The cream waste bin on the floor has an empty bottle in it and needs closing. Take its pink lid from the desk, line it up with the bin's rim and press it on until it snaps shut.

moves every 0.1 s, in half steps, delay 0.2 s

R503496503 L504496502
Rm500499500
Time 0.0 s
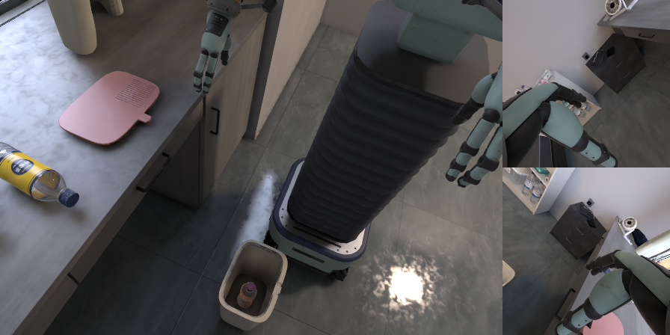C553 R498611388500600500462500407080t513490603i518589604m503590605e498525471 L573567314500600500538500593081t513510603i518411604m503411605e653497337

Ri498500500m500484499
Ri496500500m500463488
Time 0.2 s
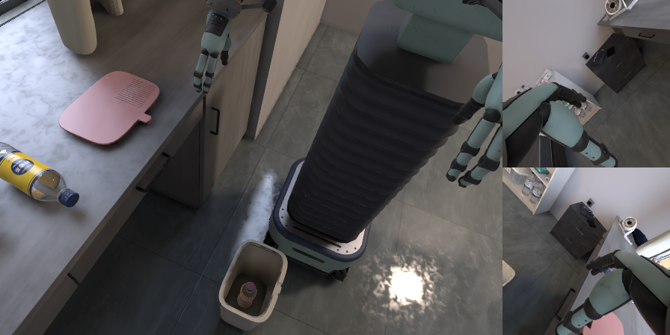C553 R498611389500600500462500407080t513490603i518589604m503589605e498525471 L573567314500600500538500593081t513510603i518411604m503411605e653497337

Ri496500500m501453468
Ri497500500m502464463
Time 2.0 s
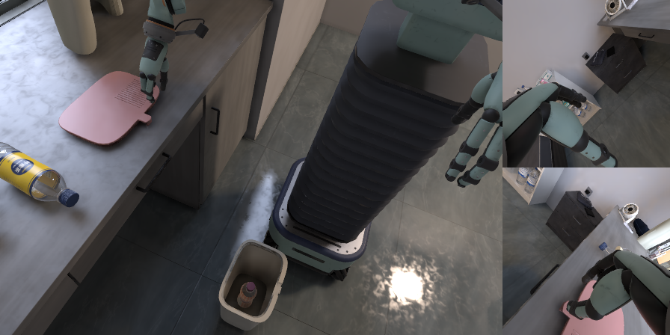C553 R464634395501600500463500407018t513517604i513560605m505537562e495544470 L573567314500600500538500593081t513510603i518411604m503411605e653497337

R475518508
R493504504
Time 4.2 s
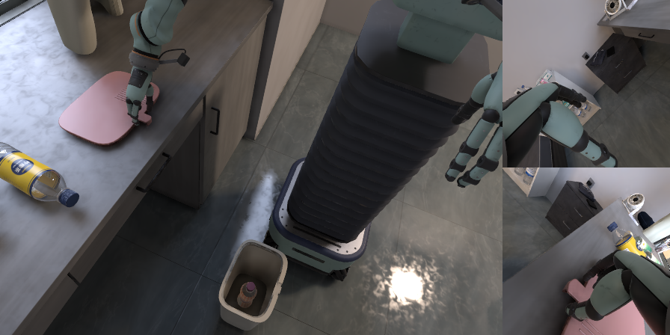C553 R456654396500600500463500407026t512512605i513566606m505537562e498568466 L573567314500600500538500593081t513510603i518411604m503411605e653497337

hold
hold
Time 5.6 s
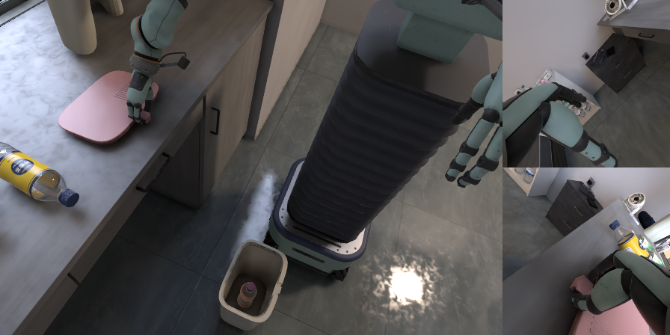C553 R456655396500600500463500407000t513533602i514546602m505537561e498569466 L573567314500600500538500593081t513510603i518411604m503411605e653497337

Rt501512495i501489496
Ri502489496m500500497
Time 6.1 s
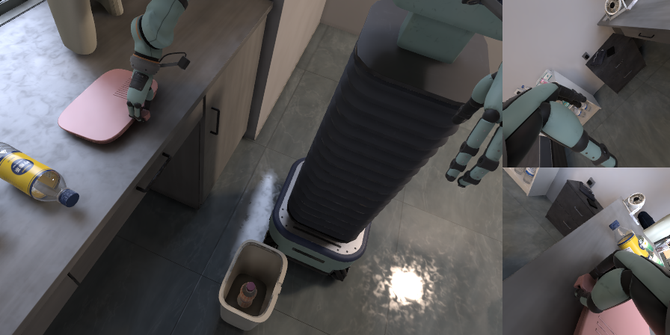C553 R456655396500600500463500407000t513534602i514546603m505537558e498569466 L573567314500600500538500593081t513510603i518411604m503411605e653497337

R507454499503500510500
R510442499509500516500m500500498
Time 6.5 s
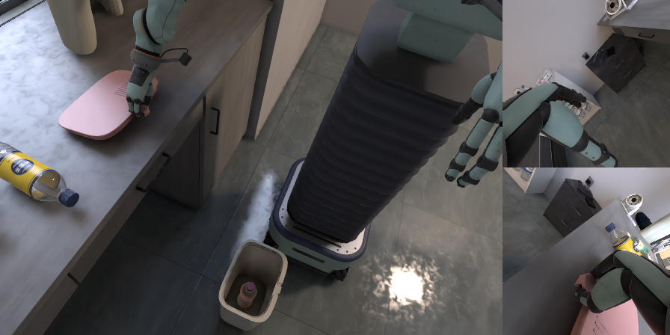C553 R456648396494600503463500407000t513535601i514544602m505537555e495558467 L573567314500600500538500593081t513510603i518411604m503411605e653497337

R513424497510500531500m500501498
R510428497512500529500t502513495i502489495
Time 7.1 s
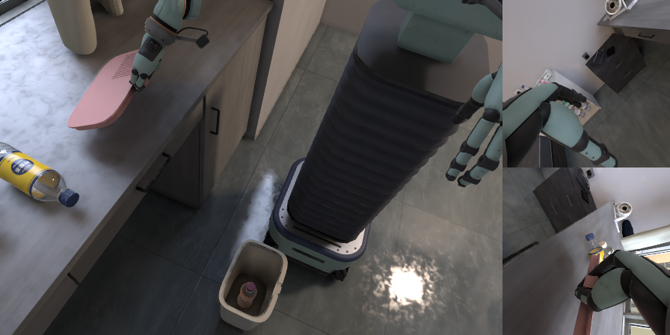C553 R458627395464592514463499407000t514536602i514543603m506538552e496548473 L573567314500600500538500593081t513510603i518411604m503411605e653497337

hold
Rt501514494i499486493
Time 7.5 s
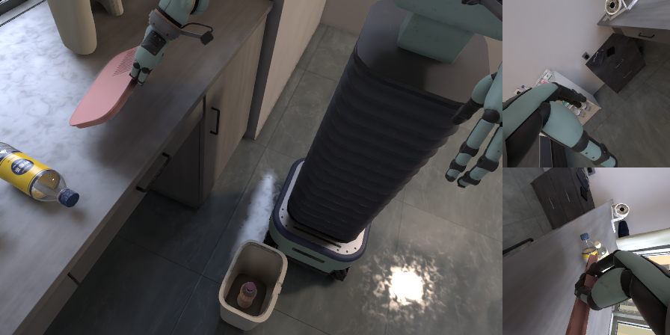C553 R458624394461591516463500407000t515537602i519543603m505538552e496547473 L573567314500600500538500593081t513510603i518411604m503411605e653497337

Rt501515493i501485492
hold
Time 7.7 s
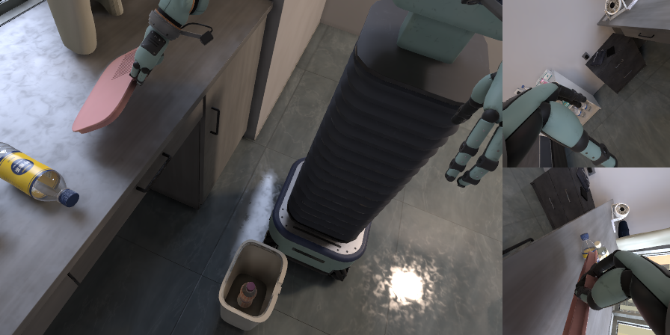C553 R458624394461591516463500407000t514536602i516544603m505538552e496547473 L573567314500600500538500593081t513510603i518411604m503411605e653497337

R515492495500504500500
R534486484500508500500
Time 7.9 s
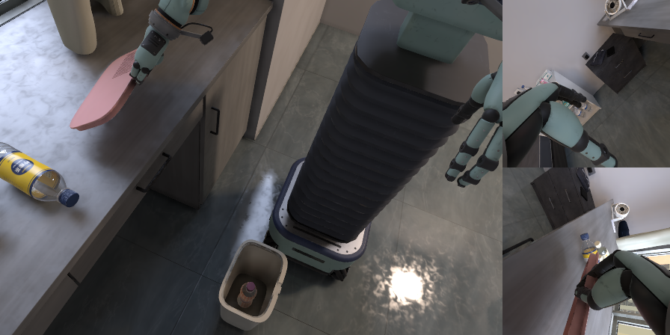C553 R458624394461591516463500407000t513536602i515543603m506538552e496547473 L573567314500600500538500593081t513510603i518411604m503411605e653497337

R553482470500512500500
R571478460499518498500
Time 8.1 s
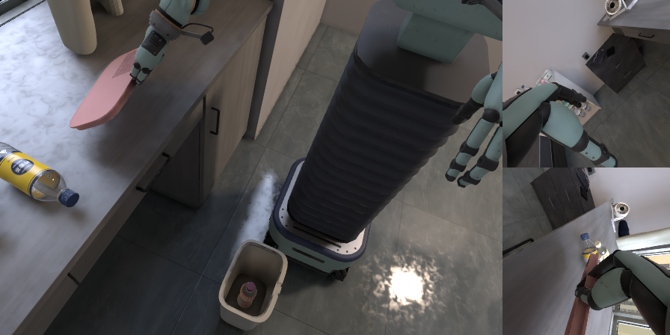C553 R460624394462591517461500408000t513536602i515543603m506538552e496549472 L573567314500600500538500593081t513510603i518411604m503411605e653497337

R583472453496522498500
R589470447496524498500
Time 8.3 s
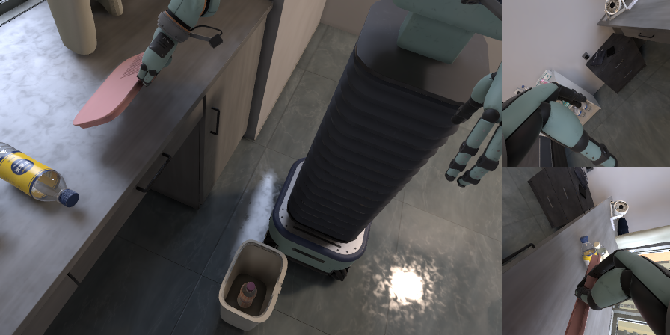C553 R466622390463591518456500410000t513536602i515543603m506538552e496553470 L573567314500600500538500593081t513510603i518411604m503411605e653497337

R592472448499524498500
R592472448500524497500
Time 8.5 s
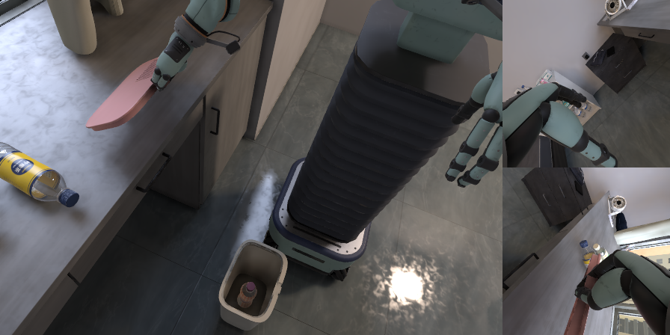C553 R476619384466592520448499415000t513536602i515543603m506538552e495560465 L573567314500600500538500593081t513510603i518411604m503411605e653497337

R592472448500524497500
R592470448499524498500
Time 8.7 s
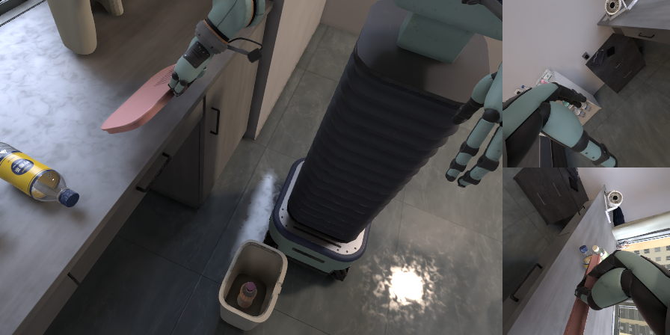C553 R486617378469592522440499420000t513536602i515543603m506538552e496569457 L573567314500600500538500593081t513510603i518411604m503411605e653497337

R592472448499524498500t501515493
R595478448499524498500e533546385
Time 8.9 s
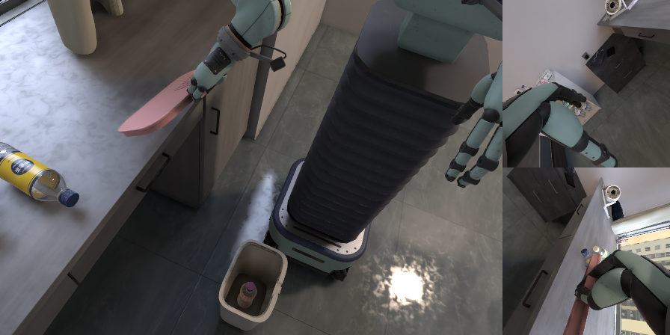C553 R496614372472593525433500426000t513536602i515543603m506538552e499577446 L573567314500600500538500593081t513510603i518411604m503411605e653497337

R594492446500518500500e519502384
R591510446500512503500e508464386
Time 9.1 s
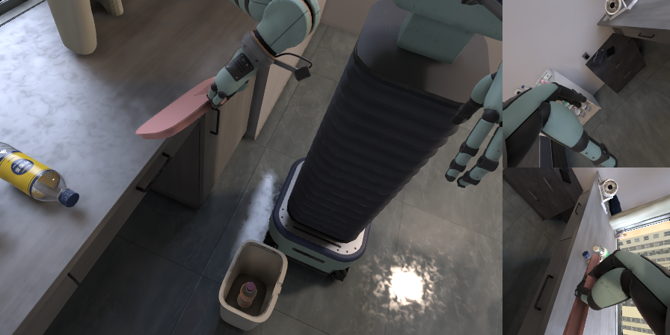C553 R506611367476593526426500432000t513536602i515543603m506538552e503583434 L573567314500600500538500593081t513510603i518411604m503411605e653497337

R583532453500506506500e514462399
R574554460501498507500e528486418
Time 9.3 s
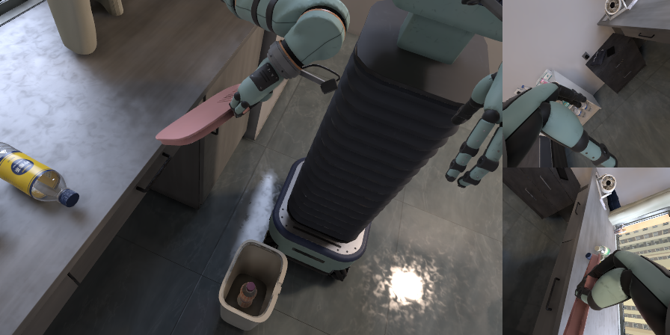C553 R517612360477593527423499436000t513536602i515543603m506538552e503579421 L573567314500600500538500593081t513510603i518411604m503411605e653497337

R566570467502490506500e540516442
R561582469502486506500e548540461
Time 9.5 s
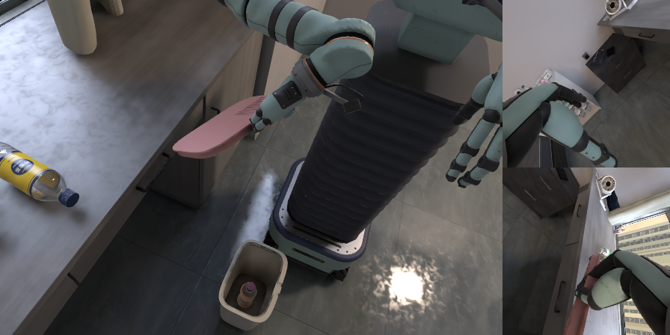C553 R525617355474593528422497437000t513536602i515543603m506538552e506577412 L573567314500600500538500593081t513510603i518411604m503411605e652497337

R558586472501484507500t501515493e553546470
R556588473499482508500
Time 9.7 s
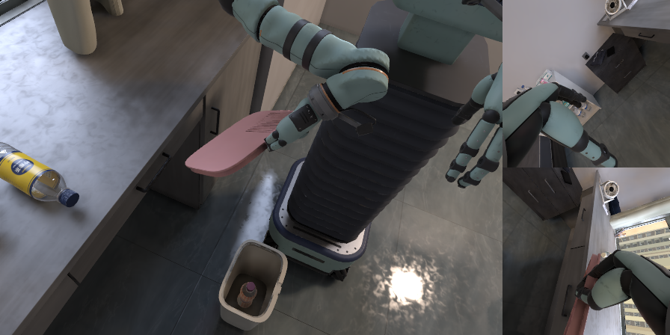C553 R530623352472592528424496435000t513536602i515543603m506538552e509578409 L573567314500600500538500593081t513510603i518411604m503411605e652497337

R556588473501482507500
R555588472501484507500
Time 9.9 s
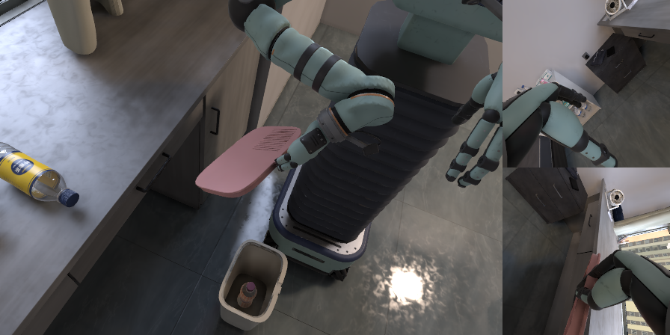C553 R538635348466590527429494430000t513536602i515543603m506538552e518586404 L573567314500600500538500593081t513510603i518411604m503411605e652497337

R555588472501482507500
R555588472501482507500
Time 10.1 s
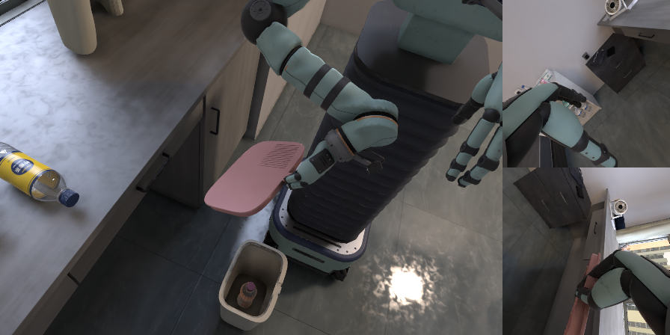C553 R542643345462589526433493426000t513536602i515543603m506538552e522587402 L573567314500600500538500593081t513510603i518411604m503411605e652497337

R553588473501482507500t500515493
R551584477501484507500
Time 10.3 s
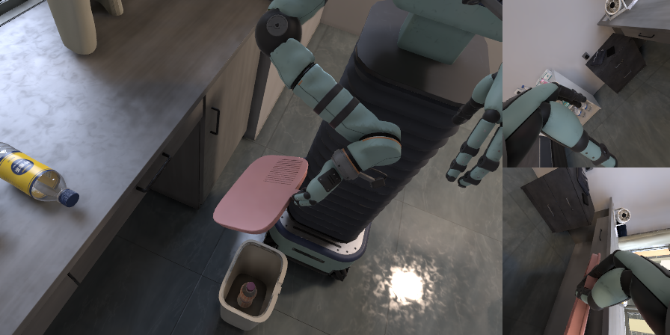C553 R549655341457587524439491421000t513536602i515543603m506538552e534592396 L573567314500600500538500593081t513510603i518411604m503411605e652497337

R546572479500486506500
R537558484501486504500i503485492
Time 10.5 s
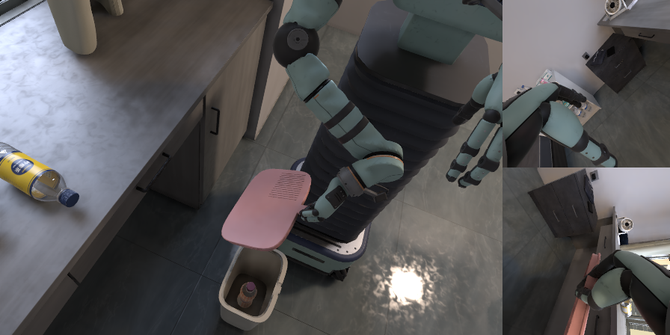C553 R555665337452585522444490418000t513536602i515543603m505538552e544594393 L573567314500600500538500593081t513510603i518411604m503411605e652497337

R523538490500490503500
R510516497
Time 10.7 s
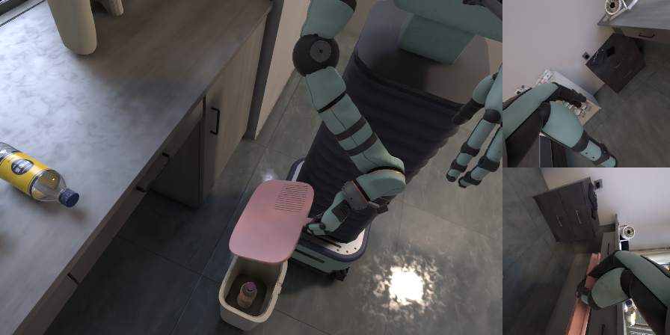C553 R560673335449584520448489415000t512536602i515543603m505538552e553596391 L573567314500600500538500593081t513510603i518411604m503411605e652497337

hold
hold
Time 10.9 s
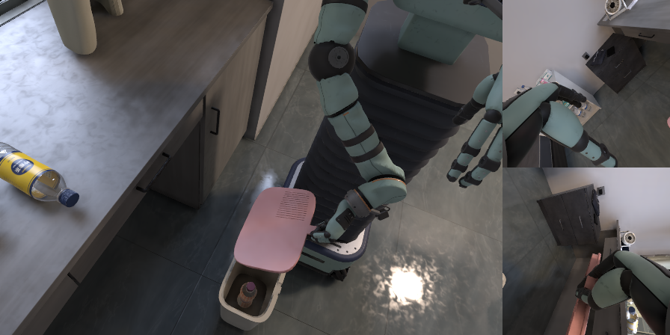C553 R561676334447583518451488414000t512536602i514543603m506538552e556596391 L573567314500600500538500593081t513510603i518411604m503411605e652497337

hold
hold
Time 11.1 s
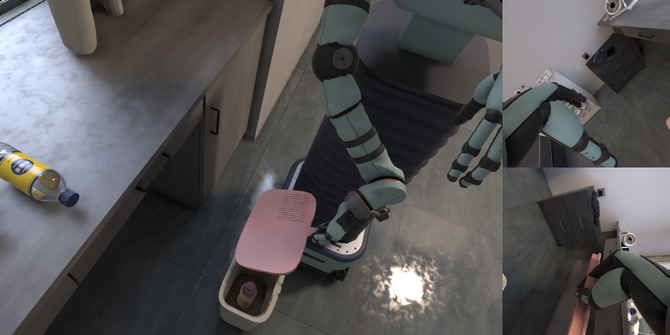C553 R562676334448583518451488414000t512536602i514543603m506538552e557596391 L573567314500600500538500593081t513510603i518411604m503411605e653497337

hold
R498498504
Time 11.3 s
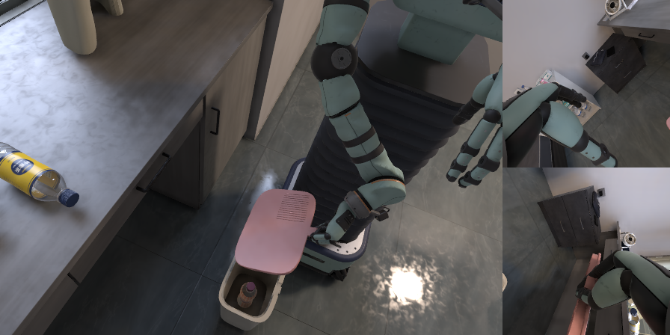C553 R562676334448584518451488414000t512536602i514543603m506538552e556596391 L573567314500600500538500593081t513510603i518411604m503411605e653497337

hold
hold
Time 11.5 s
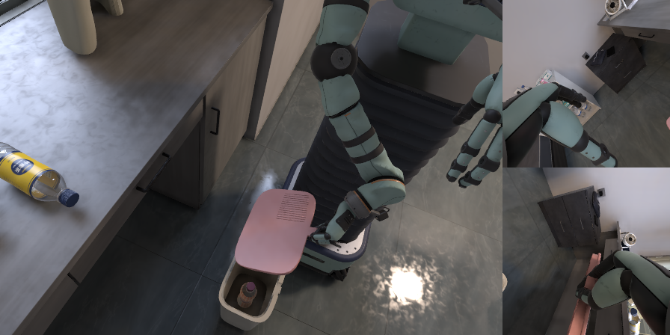C553 R561677334448584518451488414000t512536602i514543603m506538552e556596391 L573567314500600500538500593081t513510603i518411604m503411605e653497337

hold
R501498502 L501500502
R501504502t501516493e502502493 L501506502e500514494
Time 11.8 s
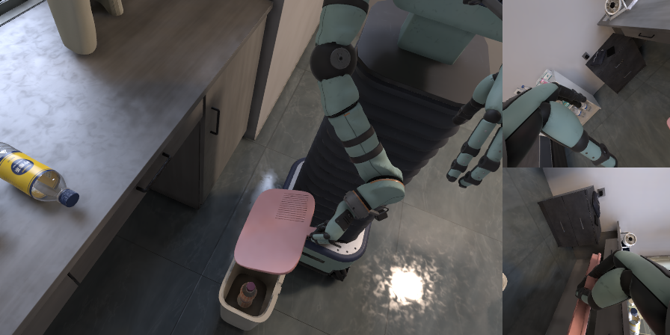C553 R561677334448584518451488414000t512536602i514543603m506538552e556596391 L573567314500600500538500593081t513510603i518411604m503411605e653497337

R500514503e498512491 L501514502e501524492
R500522503e495526494 L501522502e502532490
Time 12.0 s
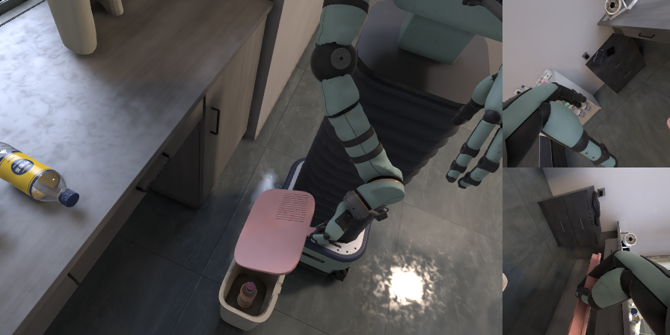C553 R561677334448584518451488414000t512536602i514543603m506538552e556597391 L573568314500600500538500593081t513510603i518411604m503411605e653498337

R501528502e493534495 L501528502e501538489
R501534502e493542495 L501536502e501544489
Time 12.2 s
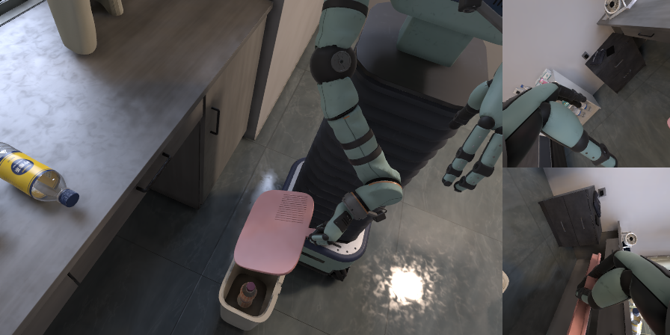C553 R561680334448584518451488414000t512536602i514543603m506538552e556599390 L573571314500600500538500593081t513510603i518411604m503411605e653501336

R501540502e495546494 L501542502500500500500e500548487
R501548502e500548494 L500548503e497550484
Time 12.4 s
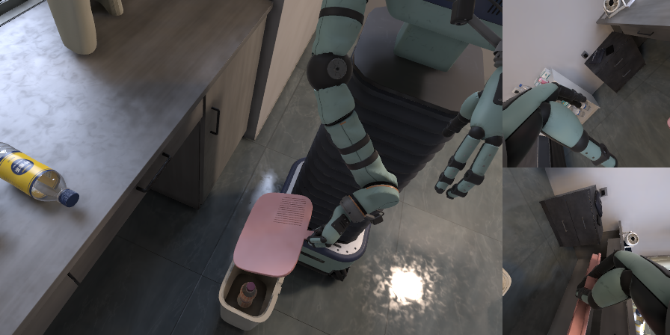C553 R561685334448584518451488413000t512536602i514543603m506538552e555604390 L573575314500600500538500593081t513510603i518411604m503411605e653506334

R501546502503500500500e498548494 L500544503e495550485
R501540502e490548495 L501540502e498546486
